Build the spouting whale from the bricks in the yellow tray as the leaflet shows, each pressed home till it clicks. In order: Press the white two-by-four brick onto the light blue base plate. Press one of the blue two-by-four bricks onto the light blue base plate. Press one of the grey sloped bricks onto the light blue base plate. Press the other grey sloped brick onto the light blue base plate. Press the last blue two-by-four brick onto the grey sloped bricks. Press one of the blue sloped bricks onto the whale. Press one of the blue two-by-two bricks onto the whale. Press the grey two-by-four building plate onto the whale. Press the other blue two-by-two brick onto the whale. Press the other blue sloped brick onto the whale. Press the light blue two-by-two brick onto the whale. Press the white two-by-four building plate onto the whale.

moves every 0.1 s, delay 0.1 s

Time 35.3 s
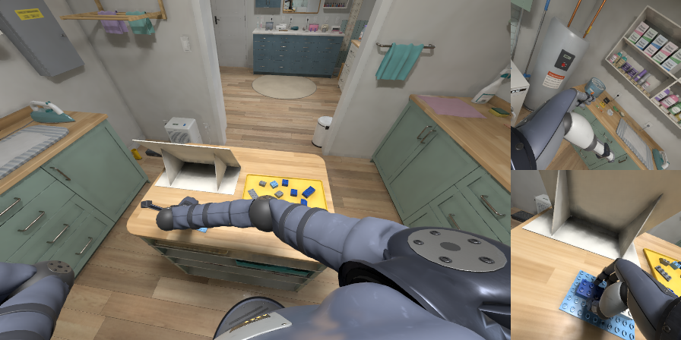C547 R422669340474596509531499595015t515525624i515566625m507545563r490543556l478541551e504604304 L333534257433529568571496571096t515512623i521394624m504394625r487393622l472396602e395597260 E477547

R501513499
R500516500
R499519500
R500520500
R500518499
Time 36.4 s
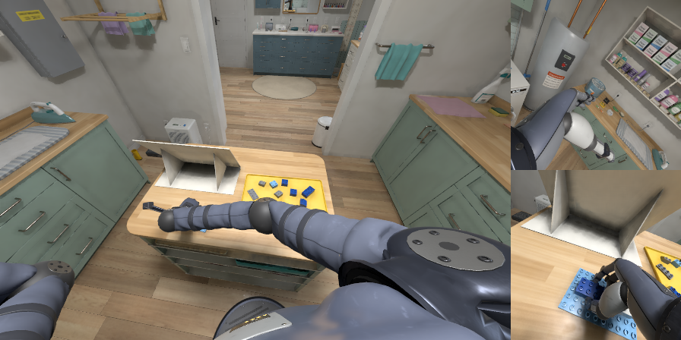C547 R422671340474596509531499595015t518525623i519566625m507545563r490543556l478541551e504605303 L333534257433529568571496571096t515512623i521394624m504394625r487393622l472396602e394597261 E477547

R499502501t500498500i501503500
R499501501t500497500i501504501
R499500500t500493500i500508501m500499503r500499502l500499501
R500493500t498492501i498511501m500500506r500497503l500499504
R501484501t498495501i498511500m500500506r500499505l500499503e504491512
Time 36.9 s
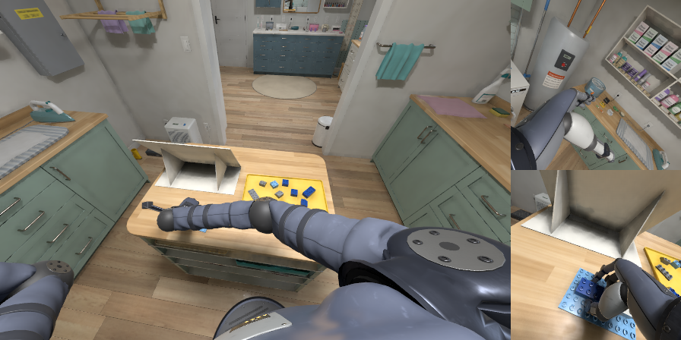C547 R422670339475596509531500595026t517518624i520574626m507544566r490542558l478541552e505604303 L333534257433529568571496571096t515512623i521394624m504394625r487393622l472396602e395597260 E477547

R506476503500497500500i496504500m500500506r500499503l501499506e512486523
R514474507499493499500t499500500i497500499m500500505r500500502
R524476511499488498500i497498500m500499505r500500502l501499504
R532479515499485497500r500500502l500500502
R536483517499483497500r500500502
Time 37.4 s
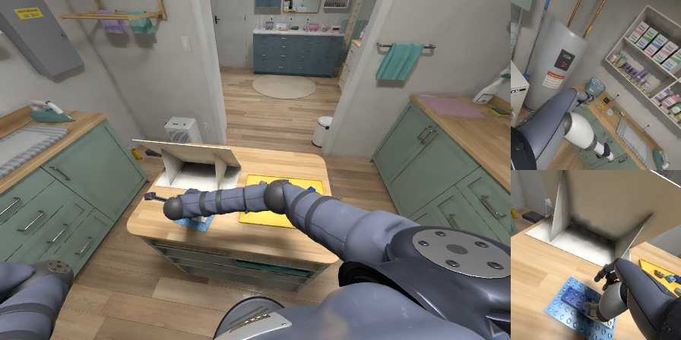C547 R432657344476597504515499599029t516517624i515578625m507543574r490541562l479539559e520599317 L333534257433529568571496571096t515512623i521394624m504394625r487393622l472396602e395597260 E477547

R536488517499482497500r500500502l500500501
R535491516500482496500r500500502
R535493516500482496500r500500502
R535495516500482497500r500500502
R536496517500482497500e544484510
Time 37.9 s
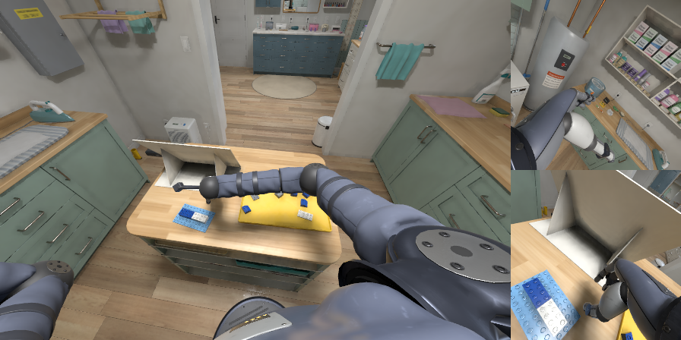C547 R451652352483598497482500598029t516516624i515577626m507543574r490541565l479539560e545593326 L333534257433529568571496571096t515512623i521394624m504394625r487393622l472396602e395597260 E477547

R536496517501482497500r500499501e541481508
R536497517501482497500e540481505
R535499516501482497500e537483502
R535500516501483498500e535483500
R535499516501483498500
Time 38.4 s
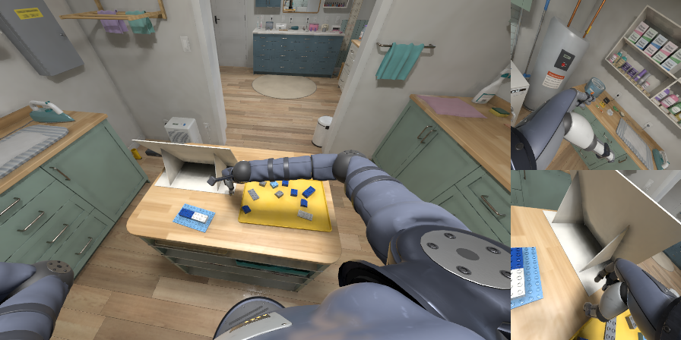C547 R471651361490599495450499587029t516516624i515577626m507543574r490540566l479539560e566583329 L333534257433529568571496571096t515512623i521394624m504394625r487393622l472396602e395597260 E477547

R536500516502482497500
R536502516502482497500
R535503516502482497500
R535504516502482498500
R535505515502482498500
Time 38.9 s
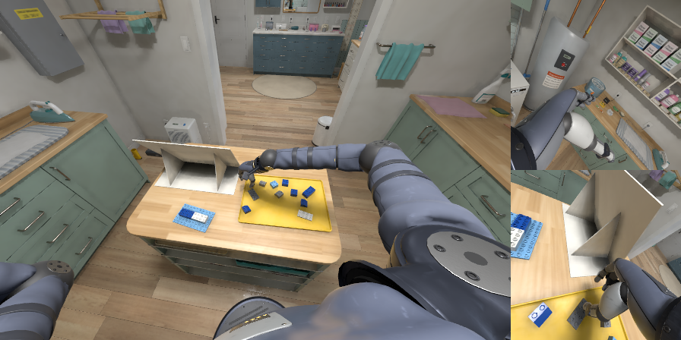C547 R490652370496600496424500565029t516516624i515577626m507543574r490540566l479539560e579574327 L333534257433529568571496571096t515512623i521394624m504394625r487393622l472396602e395597260 E477547

R533505515502484498500
R529505514502486499500
R525507511502487499500e507499497
R521509508502489499500e505503497
R515510506502492499500
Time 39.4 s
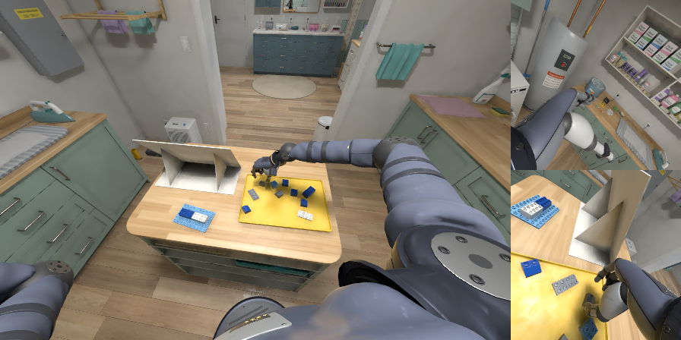C547 R505656377499600499410500544029t516516624i515577626m507543574r490540566l479539560e584572325 L333534257433529568571496571096t515512623i521394624m504394625r487393622l472396602e394597260 E477547

R509510503501495500500
R504506501500497500500
hold
R500500500
hold
R499500501
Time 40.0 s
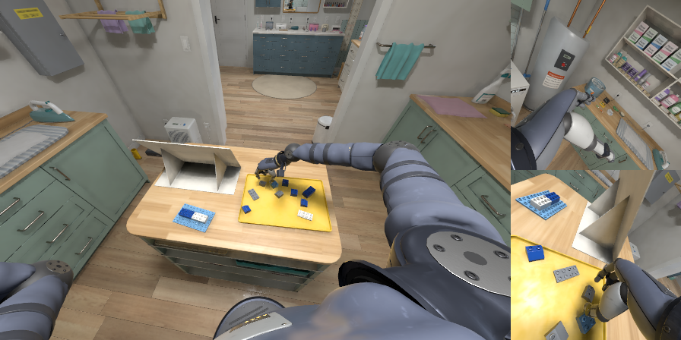C547 R508658378500600500408500539029t516516624i515577626m507543574r490540566l479539560e585574325 L333534257433529568571496571096t515512623i521394624m504394625r487393622l472396602e395597260 E477547

R498504505
R497508509
R497512511500501500500
R497513509
R498513506
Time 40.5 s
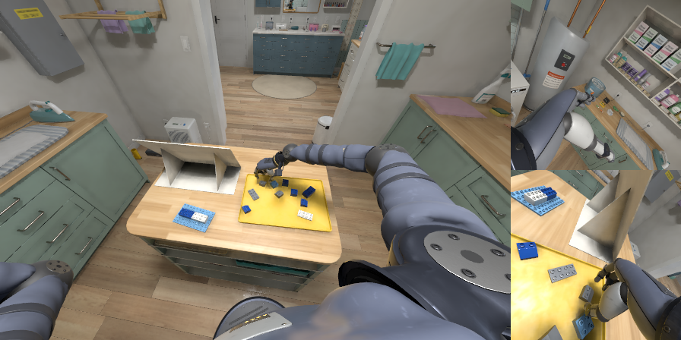C547 R507663382499600500408500540029t516516624i515577626m507543574r490540566l479539560e580579326 L333534257433530568571496571096t515512623i521394624m504394625r487393622l472396602e395597260 E477547

R499513503
R500511502
R500509500
R500507500
R500506500
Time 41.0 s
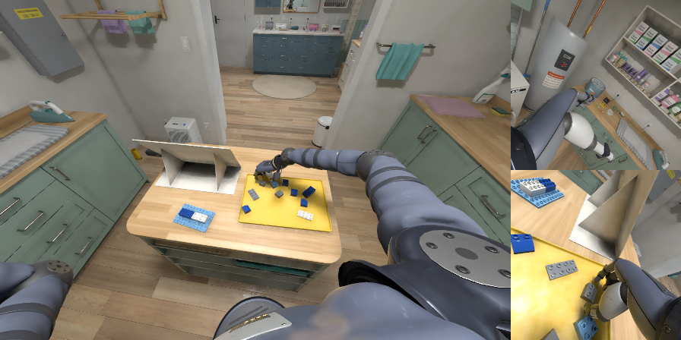C547 R506669383500600500408500540029t516516624i515577626m507543574r490540566l479539560e577583325 L333534257433529568571496571096t515512623i521394624m504394625r487393622l472396602e394597260 E477547

hold
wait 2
R500500500
Rt499504500i500495500
Ri500494500
Rt499504500i500494500
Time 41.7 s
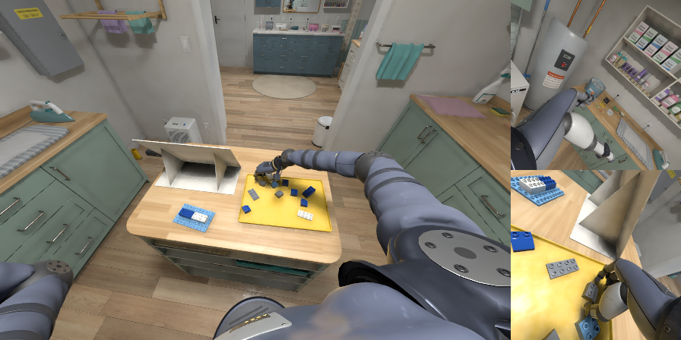C547 R506670383499600500408500540026t515518624i515575626m507543574r490540566l479539560e577583325 L333534257433529568571496571096t515512623i521394624m504394625r487393622l472396602e395597260 E477547

Rt500504500i500494500
Rt500504500i500494500
Ri500494500
Rt500504500i500494500
Rt500501500i500497499
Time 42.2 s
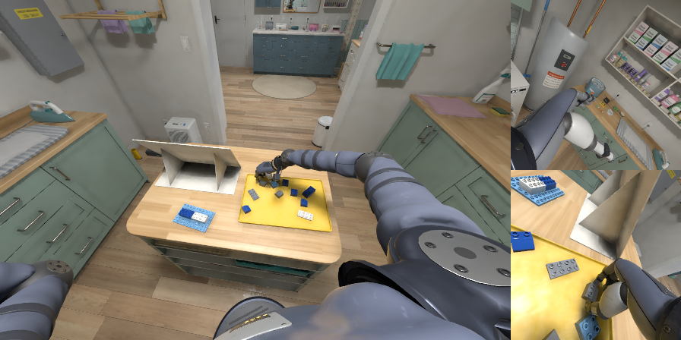C547 R506670383499600500408500540018t515523624i515567626m507543574r490540566l479539560e577583325 L333534257433529568571496571096t515512623i521394624m504394625r487393622l472396602e395597260 E477547

Rt501507499i501492498m500500499r500500499l500500499
Rt501513497i502487496m500500497r500500497l501500497
R500498500t502517496i503485495
R500491500m500500497r500500497
R499482498t501517496i502484495m500500497r500500497l501500498e506483504
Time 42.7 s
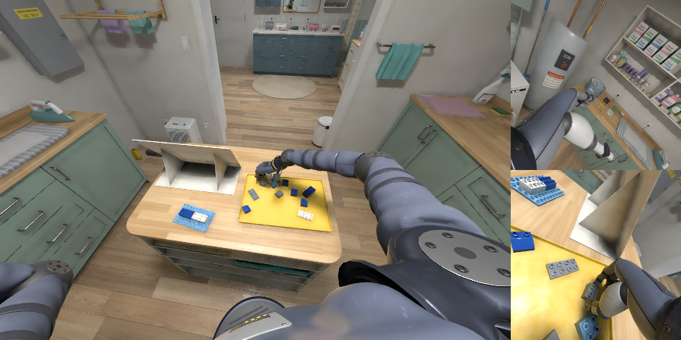C547 R506669383500600500408500540016t515524624i516565625m507543572r490540563l479539557e577582325 L333534257433529568571496571096t515512623i521394624m504394625r487393622l472396602e394597260 E477547

R493474492m500500497r500500497l500500498e508479504
R486471485500499499500m500500497r500500497l500500498e507479504
R476473476m500500497r500500497l500500498e503479505
R468476471500499500500e497481507
R462481469499498500500m500500497r500501498l500501498
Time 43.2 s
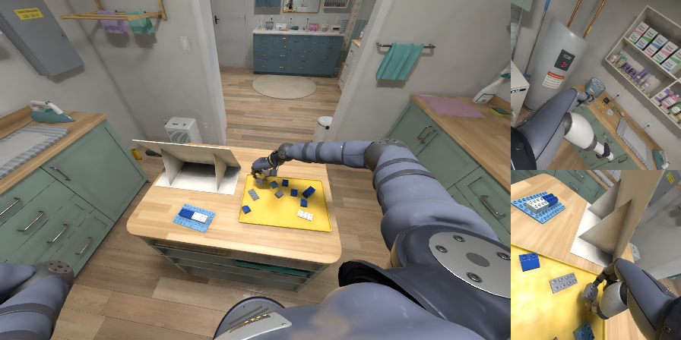C547 R498656376500600500408500539016t515524624i515565625m507543567r491540559l479539554e579571328 L333534257433529568571496571096t515512623i521394624m504394625r487393622l472396602e395597260 E477547

R459486469499498500500
R457490470499498500500
R456492471500498500500m500501498r499501499l500501499
R454495472500498500500
R453499474e465504508
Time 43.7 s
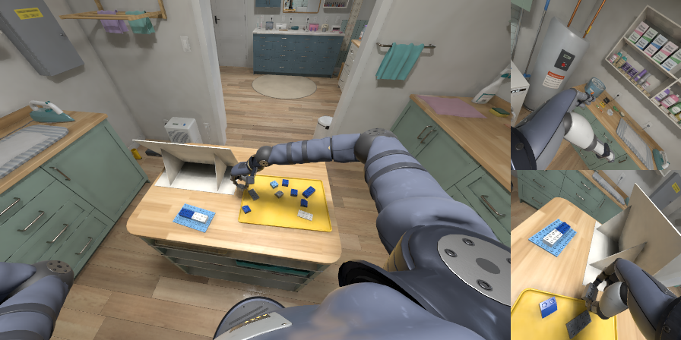C547 R476649359500600500406500535016t515524624i515565625m507544564r490541558l479541552e568571332 L333534257433529568571496571096t515512623i521394624m504394625r487393622l472396602e395597260 E477547

R452502477499498500500t502517496m500501499r500501499l500501499e461507506
R452504479500498500500e460511503
R452509480500498500500e456512501
R453512484r500501499
R458516487500499500500
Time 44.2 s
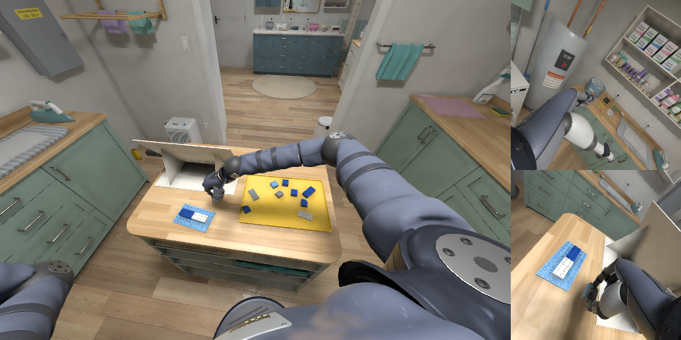C547 R450652347501600499405501532016t515524624i515565625m507545563r490542556l478542551e545576333 L333534257433529568571496571096t515512623i521394624m504394625r487393622l472396602e395597260 E477547

R465520491
R476523495501499501500
R487524497
R495520499
R499514500500500500500
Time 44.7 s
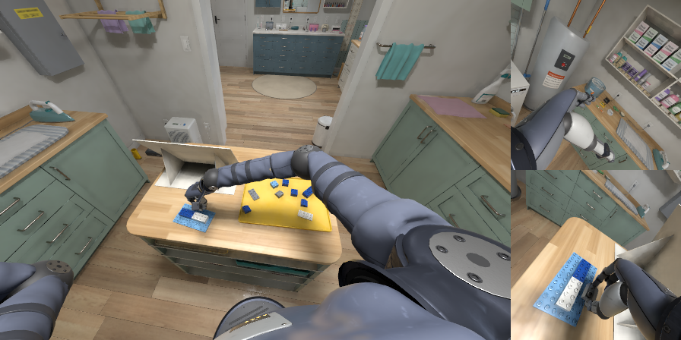C547 R436663344501600500405501531016t515524624i515565625m507545563r490542556l478542551e532584329 L333534257433530568571496571096t515512623i521394624m504394625r487393622l472396602e395597260 E477547

R501508500
hold
hold
hold
R498501499
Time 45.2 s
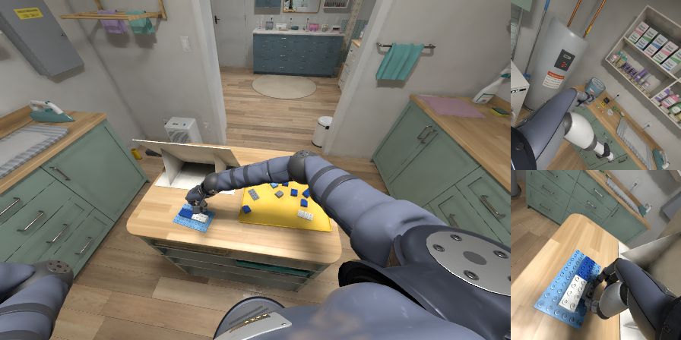C547 R436666344501600499405501531016t515524624i515565625m507545563r490542556l478542551e531585328 L333534257433529568571496571096t515512623i521394624m504394625r487393622l472396602e395597260 E477547

R497503498500499500500
R497503498
R499503499
R500503500
hold
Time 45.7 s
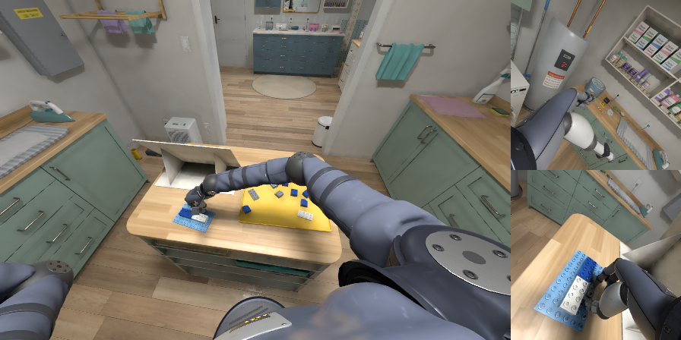C547 R435668343501600499405501530016t515524624i515565625m507545563r490542556l478542551e530586328 L333534257433529568571496571096t515512623i521394624m504394625r487393622l472396602e395597260 E477547

R500502500
R500503500
R500504500
R500505500
R501507500e497500499
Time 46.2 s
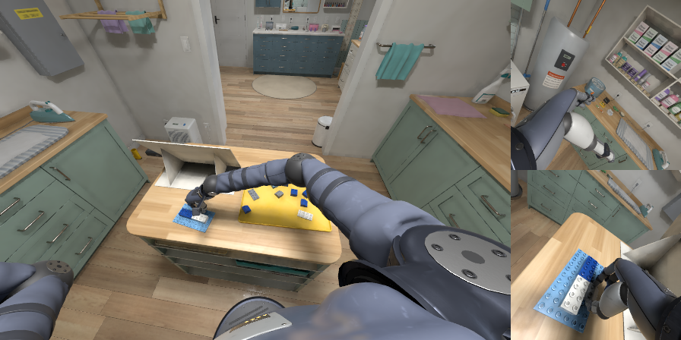C547 R434669343501600500405501530016t515524624i515565625m507545563r490542556l478542551e529587327 L333534257433529568571496571096t515512623i521394624m504394625r487393622l472396602e394597260 E477547

R501509500
R501511500
R501511499
Rt501517496i502486496
hold
hold
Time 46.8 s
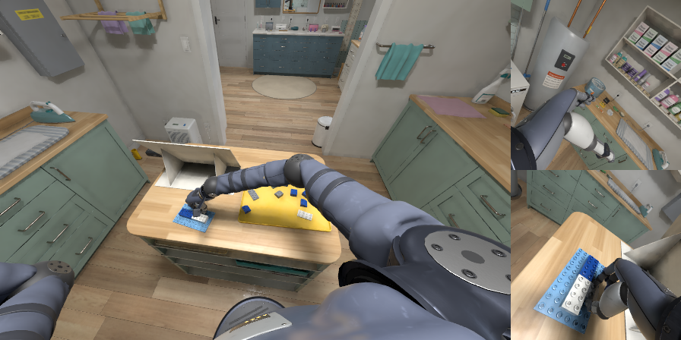C547 R434671344500600500405500530016t515524624i515564625m507545563r490542556l478542551e528587327 L333534257433529568571496571096t515512623i521394624m504394625r487393622l472396602e394597260 E477547

Rt502521494i503483495
R502510499t503528491i504475491
R502511499t503530490
R501512499t503528491i505473489
R501513499t503528491
R502514499
R502515499
R502516499
hold
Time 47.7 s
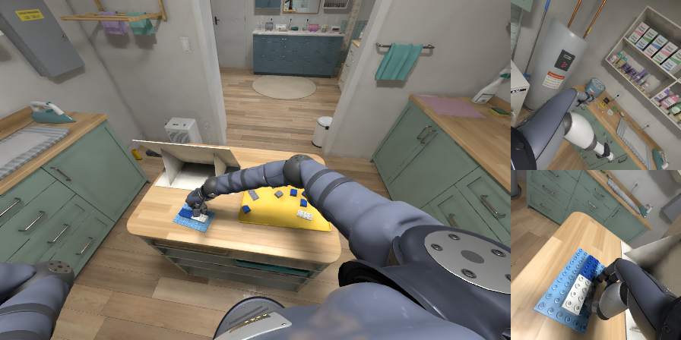C547 R434671344500600500405500530016t515524624i515564625m507545563r490542556l478542551e527588328 L333534257433529568571496571096t515512623i521394624m504394625r487393622l472396602e394597261 E477547

hold
hold
R502512499t501515497i502486496
R502508499t500501500i500500501
R502505500t500498500i500501500
R501502500t500497500i500503500
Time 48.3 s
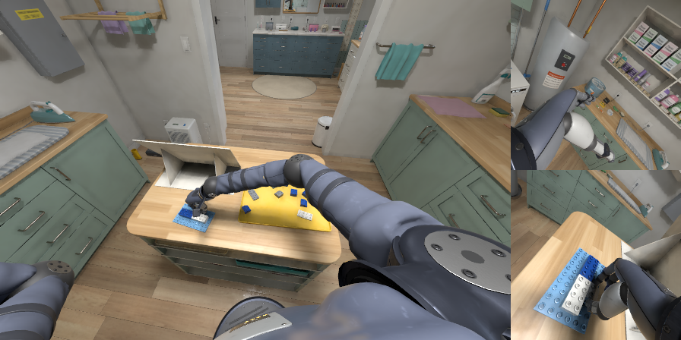C547 R434670343500600500405501530018t515522624i515565625m507545563r490542556l478542551e529587327 L333534257433529568571496571096t515512623i521394624m504394625r487393622l472396602e395597260 E477547

R501501499t500497500i500504500
R501499499t500493500i500511501m500499503r500499502l500499501
R501492500t500495500i500513500m500499506r500497503l500500503
R502484501500501500500t500497500i500513500r500498506l500499503
R506477502499504500500i500504500m499500506r500499504l501498506
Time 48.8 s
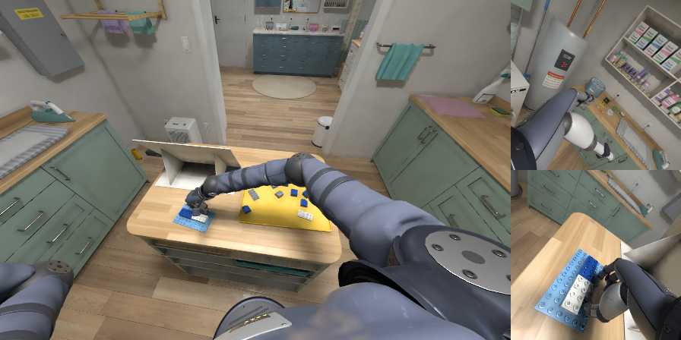C547 R435667343501600500405501530030t515516624i515578625m507544568r490540559l478541553e530586328 L333534257433529568571496571096t515512623i521394624m504394625r487393622l472396602e395597260 E477547

R512475502498508501500i500499500m499500506r500500503
R519477504497513501500r500500502l500500503
R524483506497516501500r500500502l500500502e527496505
R525488506497517502500m500500501r500500502e527498503
R525490506496517502500r500500502
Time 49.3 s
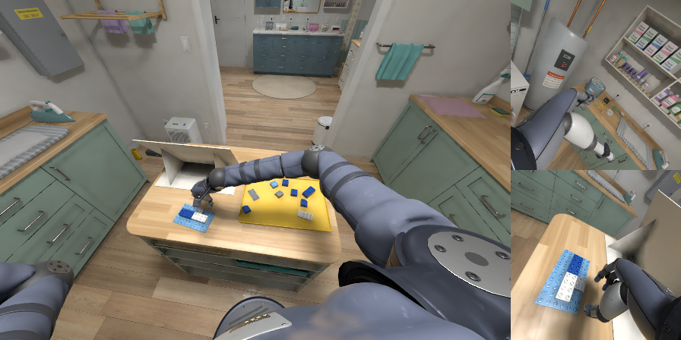C547 R445656346497600495415500552030t514516624i515577625m506544574r490540563l478540559e543583331 L333534257433529568571496571096t515512623i521394624m504394625r487393622l472396602e395597260 E477547

R526492506496517502500r500500502
R526494506497518503500r500500502l501499501
R526495506497518503500
R527495506497517503500
R527496506497517503500
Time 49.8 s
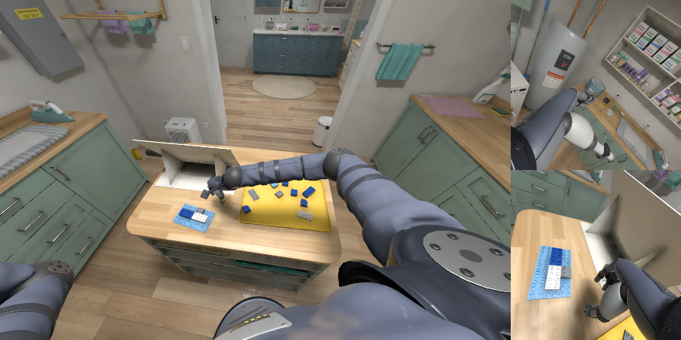C547 R459653349489599491437500577030t515516624i515577625m506544574r490540566l479539560e558585329 L333534257433529568571496571096t515512623i521394624m504394625r487393622l472396602e395597260 E477547

R526498506498518503500e522502495
R526498505498518503500
R526498505498517503500
R526499505498517503500
R526499505499518504500
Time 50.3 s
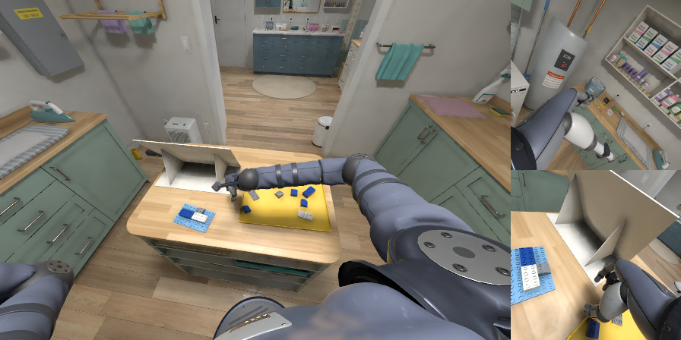C547 R473651352480598492466501594030t515516624i515577625m506544574r490540566l479539560e570587326 L333534257433529568571496571096t515512623i521394624m504394625r487393622l472396602e395597260 E477547

R526499505499518504500
R526500505499517504500
R526500505499517504500e516500493
R526500505500518504500
R526501505500518503500
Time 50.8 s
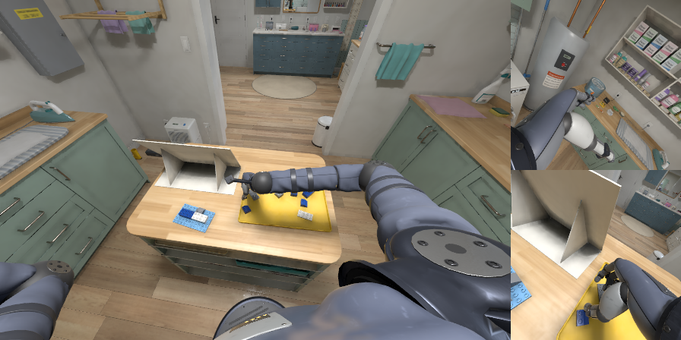C547 R487651355471596499499500600030t515516624i515577625m506544574r490540566l479539560e580589321 L333534257433529568571496571096t515512623i521394624m504394625r487393622l472396602e395597260 E477547

R526502505500517503500
R526502505501517504500
R526502505501518504500
R526502505501518504500
R525503504501517504500e510499494
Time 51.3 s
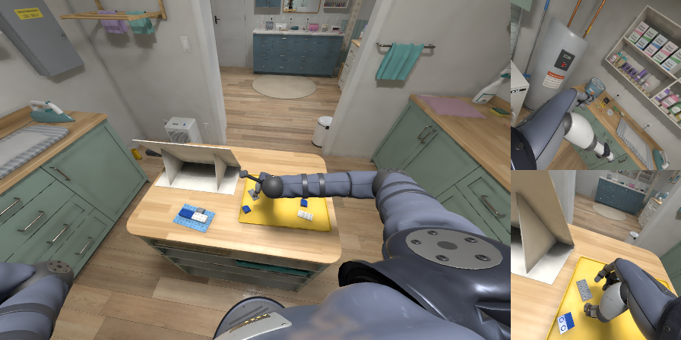C547 R501652359465593511531500595030t515516624i515577625m506544574r490540566l479539560e587590316 L333534257433529568571496571096t515512623i521394624m504394625r487393622l472396602e395597260 E477547

R525503504502518503500
R525503505502518503500
R525505504502517503500
R525505504502517503500
R523506504502517503500
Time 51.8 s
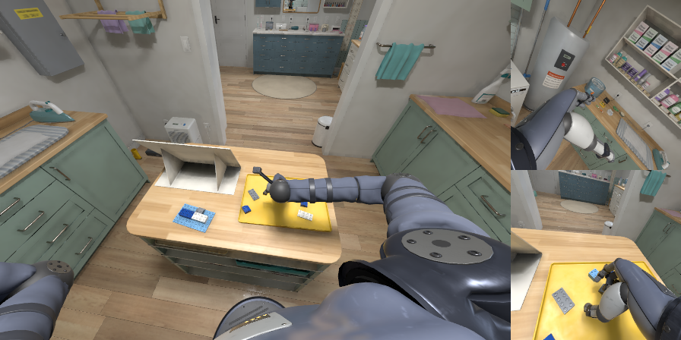C547 R514654361465590526560500580030t515516624i515577625m506544574r490540566l479539560e592591312 L333534257433529568571496571096t515512623i521394624m504394625r487393622l472396602e395597260 E477547

R521506504502515502500
R517507503502512502500
R514507503502510501500
R511509502501508501500
R507509501501505501500
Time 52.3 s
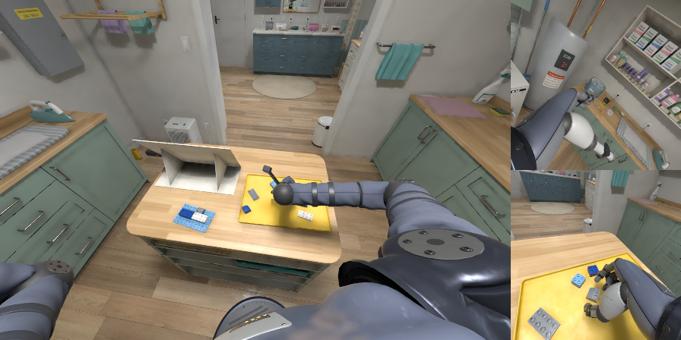C547 R523657364469588536576500564030t515516624i515577625m506544574r490540566l479539560e593594310 L333534257433529568571496571096t515512623i521394624m504394625r487393622l472396602e395597260 E477547

R503506500501503500500
hold
R500500500500500500500
hold
hold
hold
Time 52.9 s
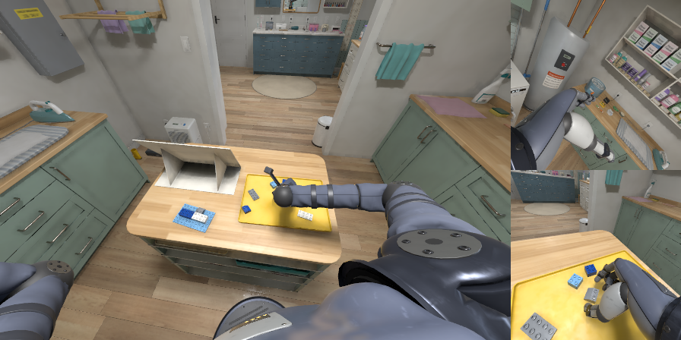C547 R524659364470588537578500563030t515516624i515577625m506544574r490540566l479539560e593595309 L333534257433529568571496571096t515512623i521394624m504394625r487393622l472396602e395597260 E477547

Re500505496
Re501514488
Re500520483
Re499521481
Re497522480
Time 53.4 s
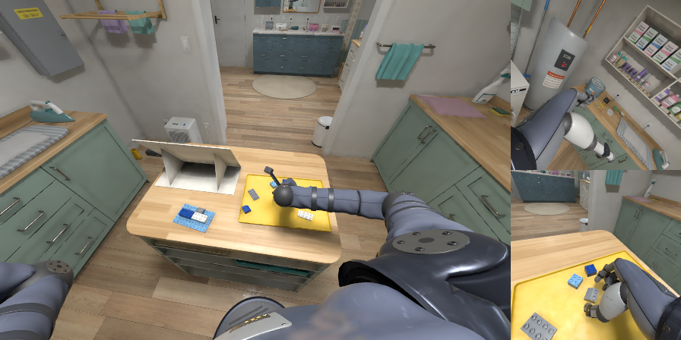C547 R524659364470588537578500563030t515516624i515577625m506544574r490540566l479539560e593602303 L333534257433529568571496571096t515512623i521394624m504394625r487393622l472396602e395597260 E477547

R500500500e496522479
Re494522478
Re492523477
R500500500e490523476
Re488523476
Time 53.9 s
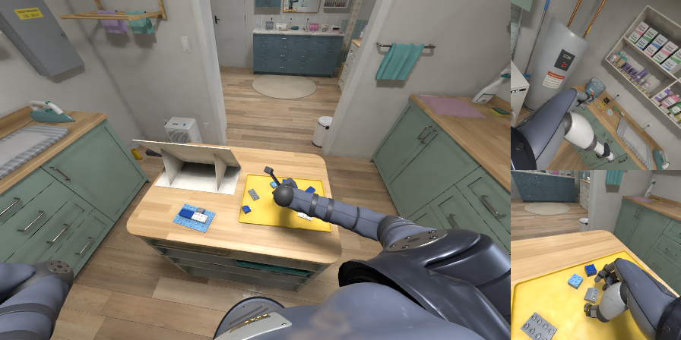C547 R524659364470588537578500563030t515516624i515577625m506544574r490540566l479539560e589614291 L333534257433529568571496571096t515512623i521394624m504394625r487393622l472396602e395597260 E477547

Re490516482
hold
hold
hold
hold
R504506503500501500500
